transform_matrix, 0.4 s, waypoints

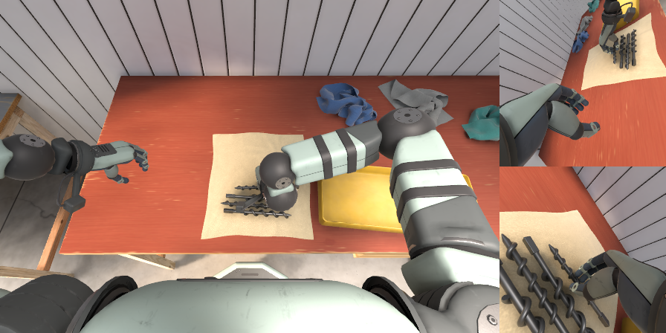R 392 -33 874, 0 1 -100, 99 15 0, 11, tips 12 27 105, 17 51 105, 3 50 105, -10 48 103. L 362 267 1020, 1 0 -100, -70 71 -1, 35, tips 13 -15 104, 18 -63 106, 3 -63 105, -10 -63 103. Base. Head 0 62. Camera 118 2 1514, 47 0 -88, 0 -100 0
right matrix: -0.152 0.988 -0.003 0.392 0.988 0.153 0.007 -0.033 0.008 -0.002 -1.000 0.874; gripper: 0.011; thumb: 0.012 0.027 0.105; index: 0.017 0.051 0.105; middle: 0.003 0.050 0.105; ring: -0.010 0.048 0.103
left matrix: -0.713 -0.701 0.008 0.362 -0.701 0.713 0.000 0.267 -0.006 -0.006 -1.000 1.020; gripper: 0.035; thumb: 0.013 -0.015 0.104; index: 0.018 -0.063 0.106; middle: 0.003 -0.063 0.105; ring: -0.010 -0.063 0.103
base: 0.000 0.000 0.000
head: 0.001 1.082

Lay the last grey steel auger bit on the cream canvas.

right matrix: -0.132 0.991 -0.003 0.384 0.991 0.132 0.013 -0.021 0.013 -0.001 -1.000 0.895; gripper: 0.000; thumb: 0.012 0.036 0.101; index: 0.018 0.046 0.103; middle: 0.004 0.047 0.104; ring: -0.011 0.047 0.102
left matrix: -0.713 -0.701 0.009 0.362 -0.701 0.713 0.000 0.267 -0.006 -0.006 -1.000 1.020; gripper: 0.034; index: 0.018 -0.062 0.106; middle: 0.003 -0.063 0.106
head: 0.004 1.080
